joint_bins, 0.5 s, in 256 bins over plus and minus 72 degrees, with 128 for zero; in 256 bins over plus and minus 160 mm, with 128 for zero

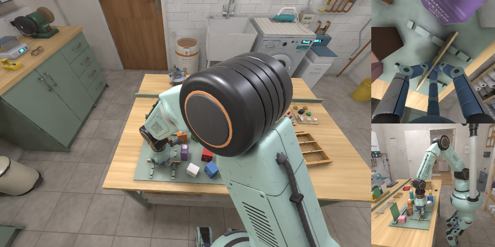R joints -44 33 109 -9 33 -128, 326 332 36, 1 0 -100, -100 0 -1, 1, tips 0 -11 146, 6 4 146, -6 4 146. Torso joints 288. Base. Camera 47 214 683, 62 3 -78, 5 -100 0

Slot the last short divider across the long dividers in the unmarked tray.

128 126 128 128 129 128 11 128 130 127 126 127 127 130 127 127 128 128 128 128
